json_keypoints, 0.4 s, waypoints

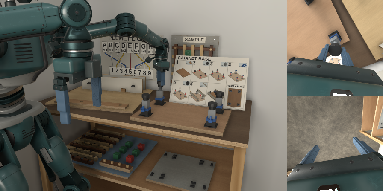R 502 -265 273, 0 0 -100, 0 100 0, 110. L 425 561 143, 0 0 -100, -68 74 1, 39. Base. Camera 827 -706 462, -35 89 -29, 93 37 0
{"right": {"points": [501.9, -264.6, 392.9, 501.9, -329.6, 272.8, 501.9, -199.6, 272.9]}, "left": {"points": [425.2, 560.7, 263.3, 404.8, 582.8, 143.5, 444.8, 539.5, 143.2]}, "base": [0.0, 0.0, 0.000]}

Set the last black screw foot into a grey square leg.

{"right": {"points": [502.0, -264.5, 392.8, 501.9, -329.5, 272.8, 502.0, -199.5, 272.8]}, "left": {"points": [423.9, 560.2, 248.6, 406.1, 578.1, 128.7, 439.8, 541.4, 128.5]}, "base": [0.9, -0.2, 0.000]}
